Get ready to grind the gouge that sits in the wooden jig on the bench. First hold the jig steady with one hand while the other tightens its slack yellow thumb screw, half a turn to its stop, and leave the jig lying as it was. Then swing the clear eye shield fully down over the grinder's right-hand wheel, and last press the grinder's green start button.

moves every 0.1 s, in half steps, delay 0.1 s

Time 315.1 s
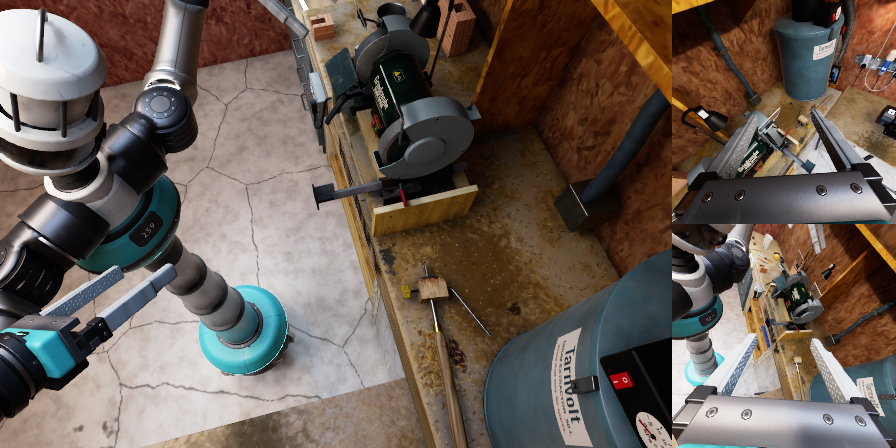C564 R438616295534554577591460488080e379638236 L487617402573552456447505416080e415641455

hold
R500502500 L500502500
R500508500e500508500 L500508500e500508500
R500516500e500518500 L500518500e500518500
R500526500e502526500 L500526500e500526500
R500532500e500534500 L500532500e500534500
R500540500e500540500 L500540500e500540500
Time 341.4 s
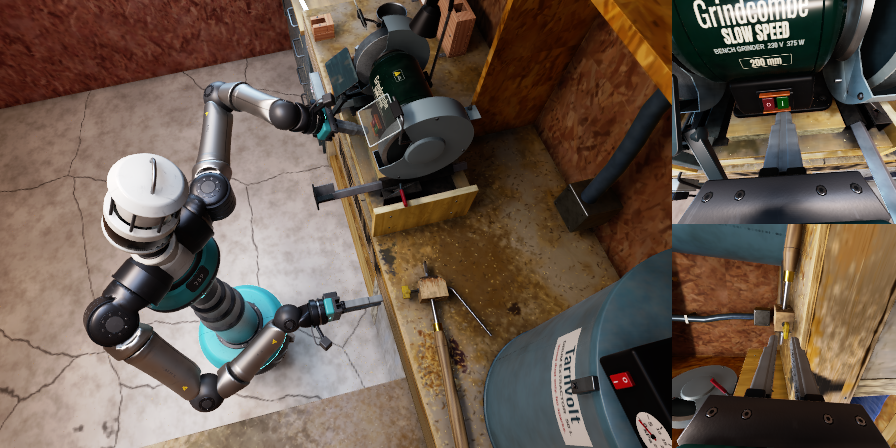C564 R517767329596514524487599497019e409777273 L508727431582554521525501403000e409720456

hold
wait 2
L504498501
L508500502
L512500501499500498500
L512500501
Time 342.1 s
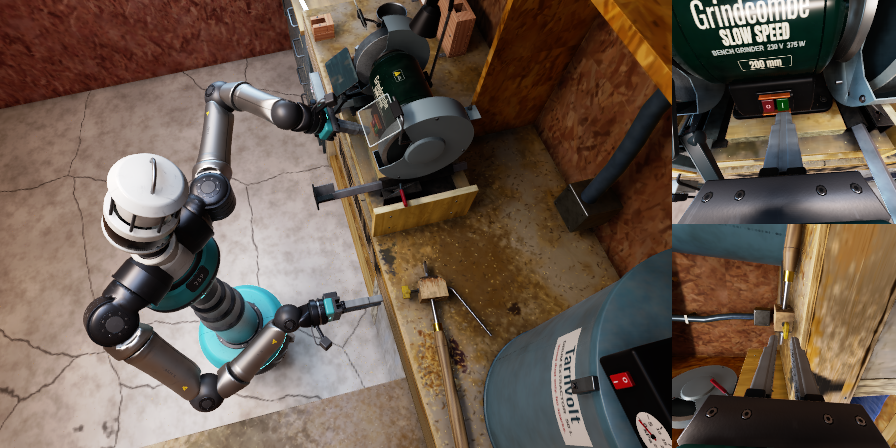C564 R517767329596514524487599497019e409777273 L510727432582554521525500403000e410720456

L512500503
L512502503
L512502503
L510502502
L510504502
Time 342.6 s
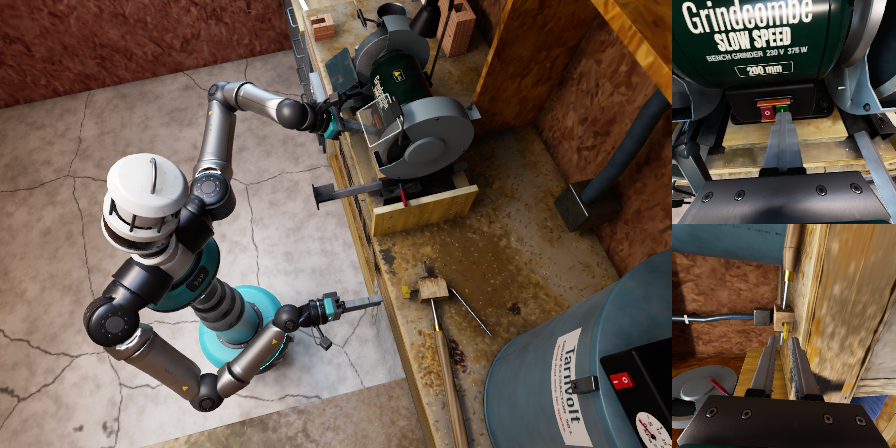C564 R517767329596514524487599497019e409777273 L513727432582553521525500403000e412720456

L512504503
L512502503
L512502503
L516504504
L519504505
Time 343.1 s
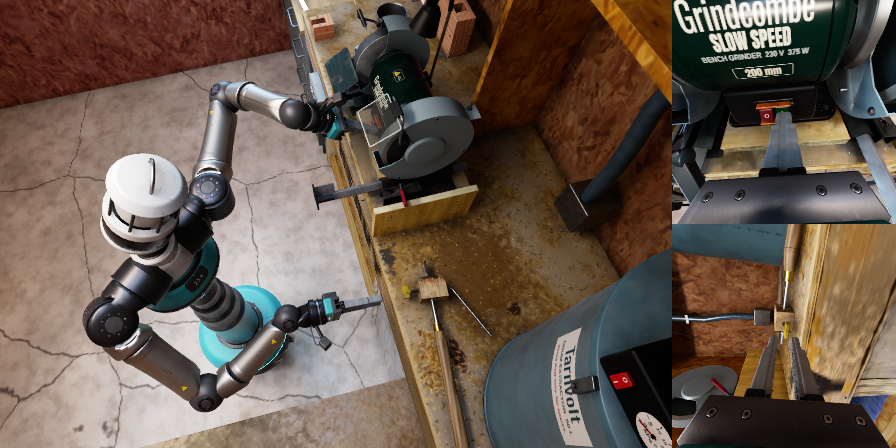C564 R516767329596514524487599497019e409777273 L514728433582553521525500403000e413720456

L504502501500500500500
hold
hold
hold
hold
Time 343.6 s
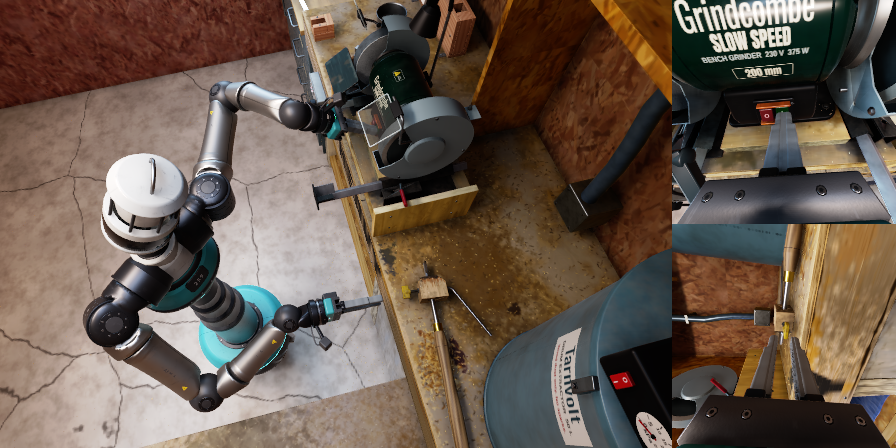C564 R517767329596514524487599497019e409777273 L514728433582553521525500403000e413720456

hold
L494498499
L482494496
L471490493
L465490492
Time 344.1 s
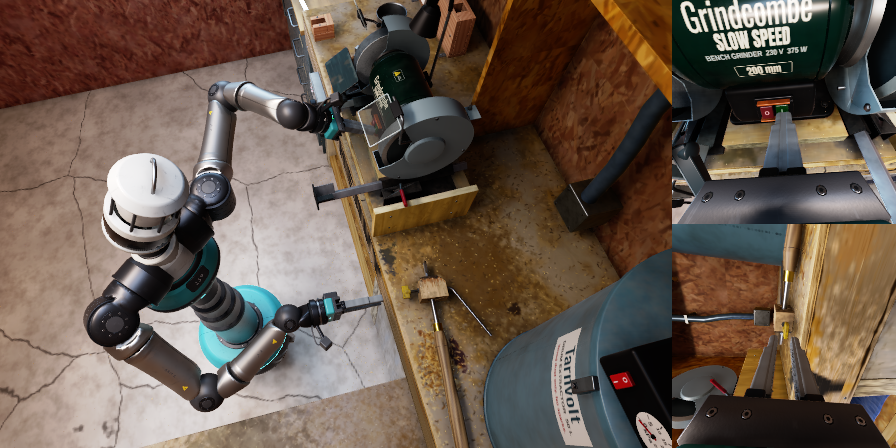C564 R517767329596514524487599497019e409777273 L512727432582553521525500403000e412720456

L477494492
hold
hold
L500500500
hold
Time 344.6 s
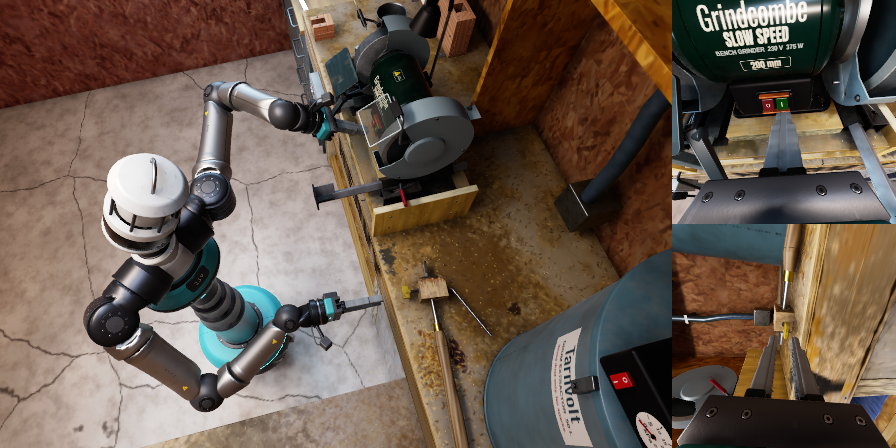C564 R517767329596514524487599497019e409777273 L508726431582553521525500403000e409720456

L498500500500500500540
L490498498500500500540
L482496496500500500540
L475494494500500498540
L469494493500500500540
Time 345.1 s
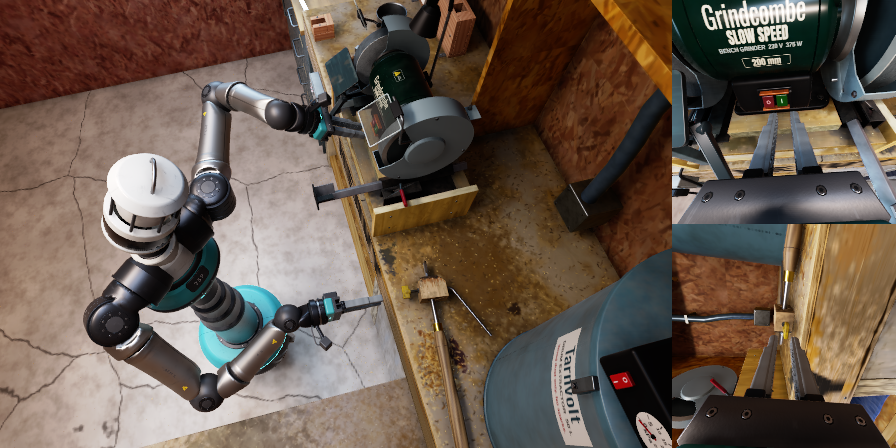C564 R517767329596514524487599497019e409777273 L504725430582553521525500403027e406720456

L467494492500500500540
L471494491500500500540
L475496492500500500535
L482496496
hold
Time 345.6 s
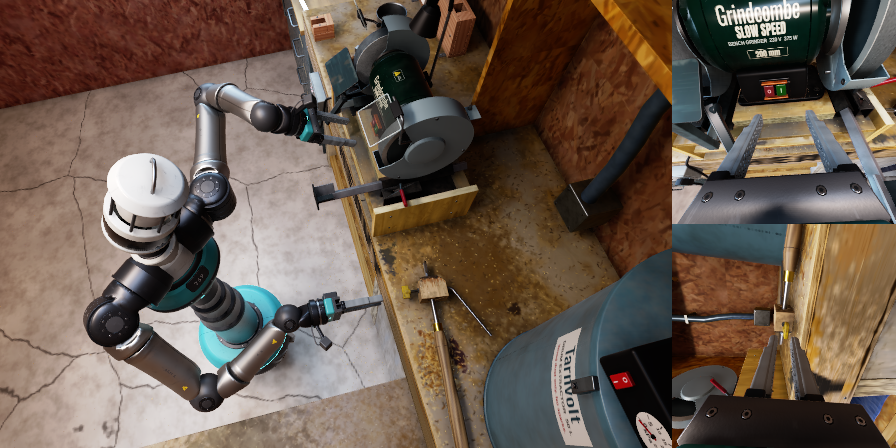C564 R517767329596514524487599497019e409777273 L498724428582553521525500403068e402721455

L498500500
hold
hold
hold
hold
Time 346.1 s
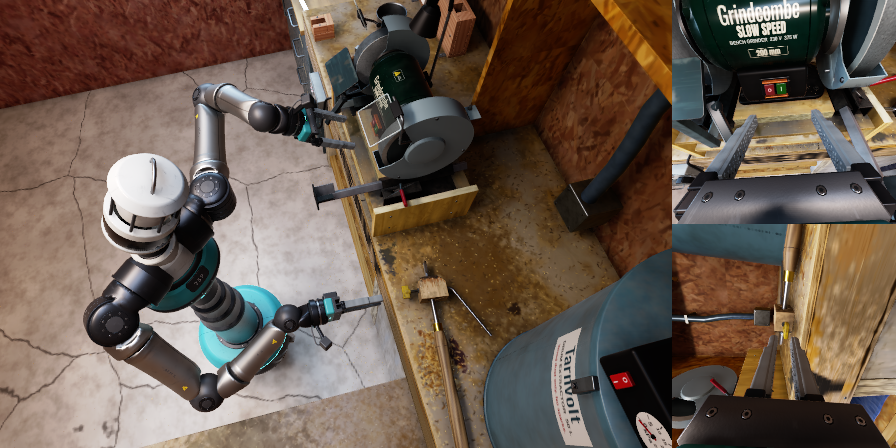C564 R517767329596514524487599497019e409777273 L497724428582553521525500403080e401721455

hold
hold
hold
hold
hold
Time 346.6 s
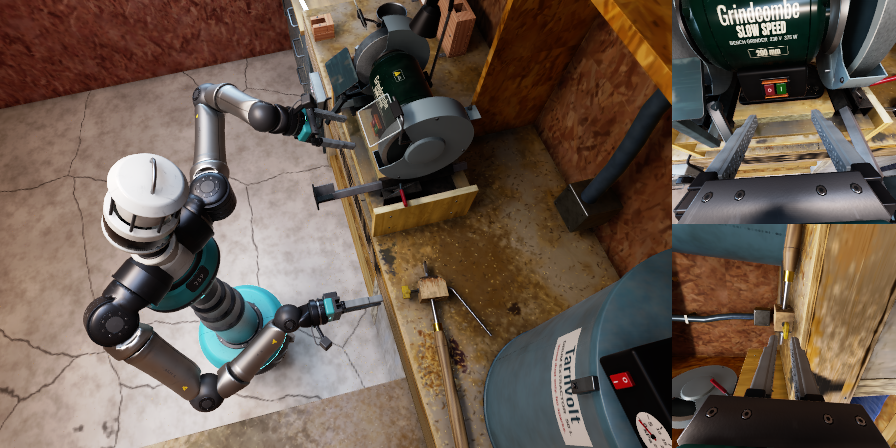C564 R517767329596514524487599497019e409777273 L497724428582553521525500403080e401721455

hold
hold
hold
hold
hold
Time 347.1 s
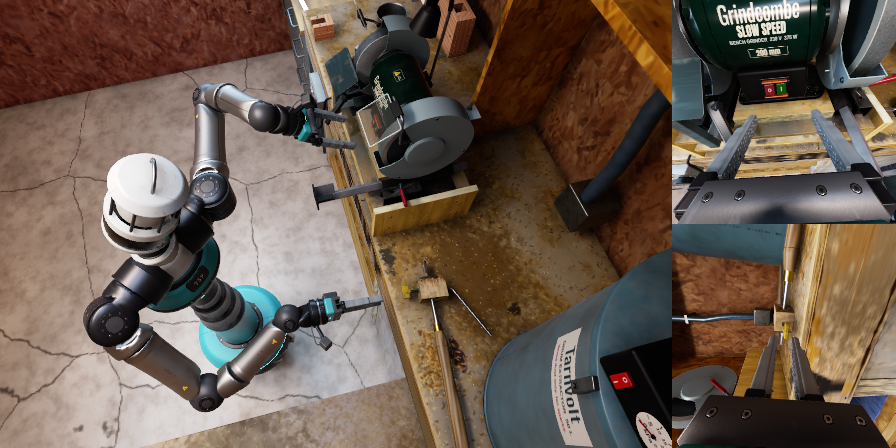C564 R517767329596514524487599497019e409777273 L497724428582553521525500403080e401721455

hold
hold
hold
hold
hold
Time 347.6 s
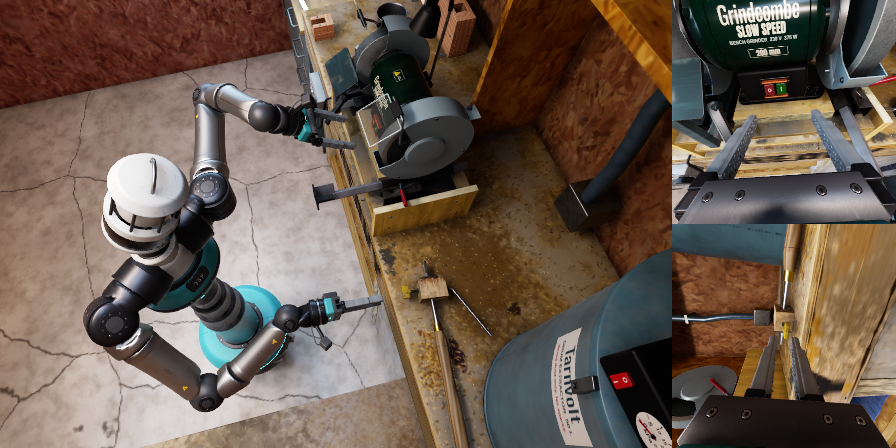C564 R517767329596514524487599497019e409777273 L497724428582553521525500403080e401721455

done
